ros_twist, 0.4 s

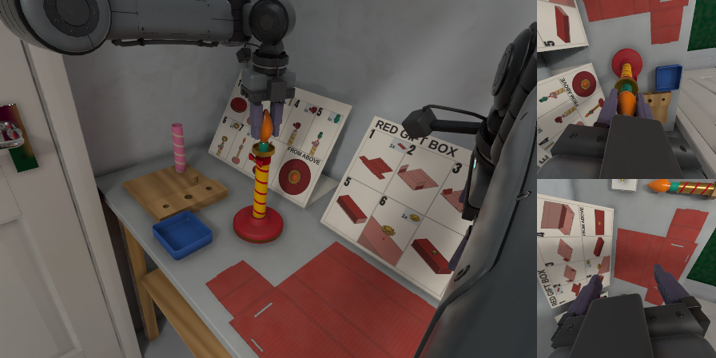R 426 -199 297, 33 4 -94, -89 -32 -33, 94. L 464 205 265, 0 0 -100, -95 31 0, 32. Base. Camera 33 -230 540, 61 58 -54, 72 -69 7

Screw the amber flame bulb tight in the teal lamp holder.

right_twist: {linear: {x: 0.000, y: 0.000, z: 0.000}, angular: {x: 0.00, y: 0.00, z: 0.00}}
right_gripper: {position: 0.094}
left_twist: {linear: {x: 0.001, y: 0.002, z: 0.002}, angular: {x: 0.00, y: -0.01, z: -0.67}}
left_gripper: {position: 0.044}
cmd_vel: {linear: {x: 0.000, y: 0.000}, angular: {z: 0.000}}
